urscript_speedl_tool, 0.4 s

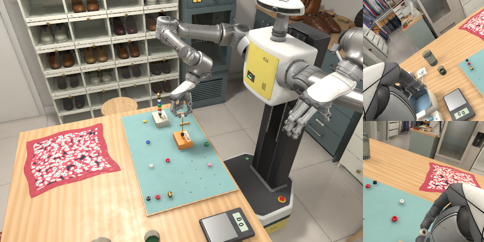R 2 728 948, 11 94 -33, -95 0 -31, 2, tips 18 38 123, 19 65 125, 7 48 73, -11 45 64. L 329 472 583, 0 100 0, 92 0 40, 104, tips 9 10 133, 25 -112 135, 6 -113 135, -11 -113 131. Base. Camera 888, 0 62 78, 100 1 0

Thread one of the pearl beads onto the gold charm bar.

speedl(in_tool([-0.008, -0.001, 0.019, 0.00, 0.00, 0.00]), a=5) # right
rq_move(255) # right
set_thumb([0.000, 0.000, 0.000]) # right
set_index([0.000, 0.000, 0.000]) # right
set_middle([0.000, 0.000, 0.000]) # right
set_ring([0.000, 0.000, 0.000]) # right
speedl(in_tool([0.000, 0.000, 0.000, 0.00, 0.00, 0.00]), a=5) # left
rq_move(0) # left
set_thumb([0.000, 0.000, 0.000]) # left
set_index([0.000, 0.000, 0.000]) # left
set_middle([0.000, 0.000, 0.000]) # left
set_ring([0.000, 0.000, 0.000]) # left
set_base([0.000, 0.000, 0.000])
